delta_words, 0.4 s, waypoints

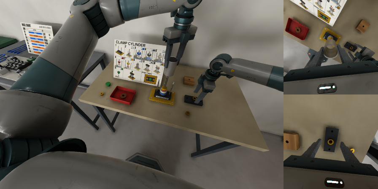R 373 524 403, 0 100 0, -28 0 -96, 82. L 157 298 446, 0 100 0, 93 0 37, 56. Base. Head 16 51. Camera 583, 0 78 62, 100 0 0

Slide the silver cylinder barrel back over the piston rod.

R left 2 away 1 tipaway 0 L left 2 down 133 away 1 close 10 B500500500 E500500
